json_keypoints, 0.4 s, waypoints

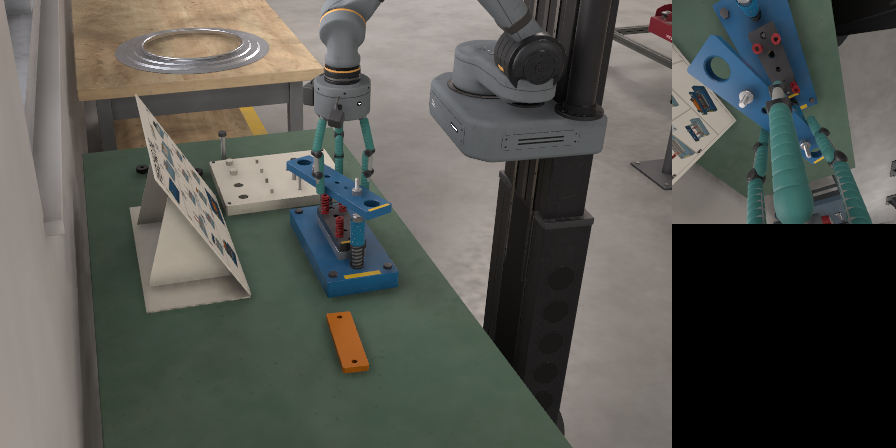R 385 138 190, 0 0 -100, -92 -40 0, 79. Base. Camera 685 1518 879, -18 -86 -48, -98 20 1
{"arm": {"points": [385.4, 137.6, 309.8, 430.4, 157.5, 189.8, 340.1, 117.8, 189.8]}, "base": [0.0, 0.0, 0.000]}

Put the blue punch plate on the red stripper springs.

{"arm": {"points": [364.8, 86.3, 297.8, 409.0, 91.5, 177.7, 320.1, 82.1, 177.9]}, "base": [-0.1, 0.4, -0.001]}
